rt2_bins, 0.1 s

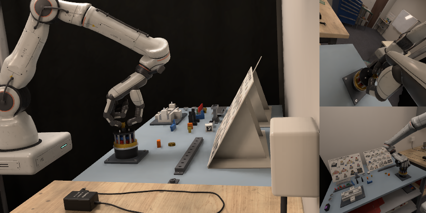R 477 46 113, -4 -3 -100, -89 -46 5, 5, tips 26 49 154, 25 89 158, 9 62 106, -14 57 94, -30 56 84. Base. Camera 949 -1181 424, -26 95 -19, 96 25 -9

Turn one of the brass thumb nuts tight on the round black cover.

0 121 131 128 128 128 128 248 128 128 128 128 128 128 128 128 128 128 128 128 128 128 128 128 128 128
